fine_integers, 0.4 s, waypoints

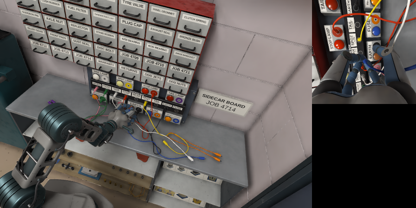R 602 27 841, 96 -16 -22, -2 75 -67, 6, tips 0 -12 156, 47 0 165, 0 14 157, -22 0 159. Base. Camera -95 -232 1644, 70 12 -70, 30 -94 14
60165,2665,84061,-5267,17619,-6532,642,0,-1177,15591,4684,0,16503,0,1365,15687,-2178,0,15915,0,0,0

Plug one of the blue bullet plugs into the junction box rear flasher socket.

64994,2927,83938,-6439,17250,-6472,0,0,1469,13839,4650,0,16499,0,-2926,11932,-2145,0,15902,16,0,1
